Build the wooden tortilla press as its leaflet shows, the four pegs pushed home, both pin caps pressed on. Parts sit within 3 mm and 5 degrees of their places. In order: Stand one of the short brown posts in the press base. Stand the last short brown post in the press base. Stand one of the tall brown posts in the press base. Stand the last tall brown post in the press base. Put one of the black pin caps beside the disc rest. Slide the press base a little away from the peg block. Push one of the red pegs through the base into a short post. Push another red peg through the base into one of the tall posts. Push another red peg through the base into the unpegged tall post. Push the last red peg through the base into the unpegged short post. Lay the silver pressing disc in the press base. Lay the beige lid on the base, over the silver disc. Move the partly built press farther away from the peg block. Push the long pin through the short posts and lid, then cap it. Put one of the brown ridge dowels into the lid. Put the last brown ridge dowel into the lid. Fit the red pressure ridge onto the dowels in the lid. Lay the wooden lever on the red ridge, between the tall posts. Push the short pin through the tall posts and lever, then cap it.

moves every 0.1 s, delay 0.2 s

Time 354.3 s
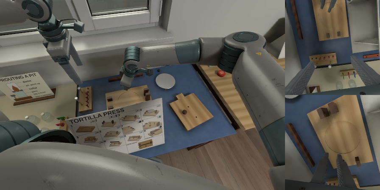C557 R479644355479595522471515405023e575561325 L432602343499600501524501403101e356538308 E516557

hold
hold
B501501503
B503501507
B504501507
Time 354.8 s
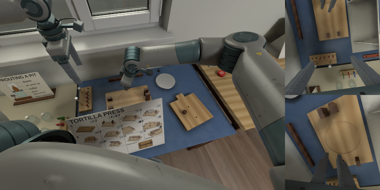C557 R479644355479595522471515405023e575561325 L432602343499600501524501403101e355538308 E516557

hold
hold
hold
hold
